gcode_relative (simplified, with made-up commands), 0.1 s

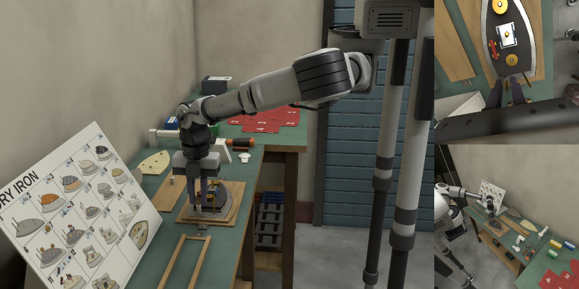R 612 161 855, 0 0 -100, -100 1 0, 19. Base. Camera 361 1179 1399, 18 -92 -36, -98 -18 -3

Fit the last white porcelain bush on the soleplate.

G91 G1 X4.4 Y-6.2 Z18.0
